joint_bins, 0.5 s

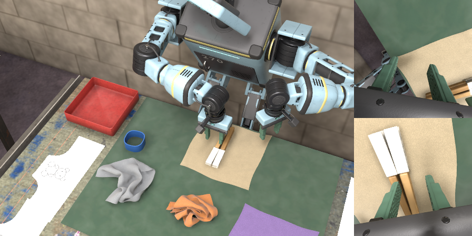R joints 134 -5 -94 77 103 -87 82, 471 110 909, -1 1 -100, -1 -100 -1, 42. L joints 137 67 -89 129 -76 98 -63, 390 287 939, -1 0 -100, 80 -60 -1, 50. Torso joints 328. Base. Camera 1398 460 2158, -58 -31 -75, -44 90 -3

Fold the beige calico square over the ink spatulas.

124 137 128 109 124 123 101 79 124 108 131 136 128 122 90 116 129 128 128 128
